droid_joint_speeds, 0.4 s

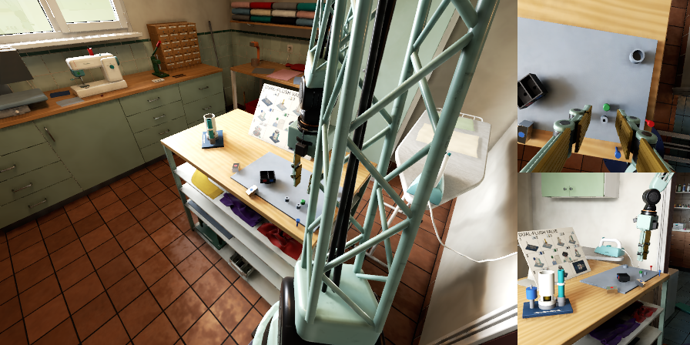R joints 54 13 140 -6 23 40, 297 -391 117, 1 -8 -100, -100 -2 -1, 46. Torso joints 82. Camera 37 147 642, 52 -57 -64, -74 -67 0

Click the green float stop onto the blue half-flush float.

[0.03, 0.14, 0.10, -0.10, -0.25, 0.11, 0.74, 0.000]
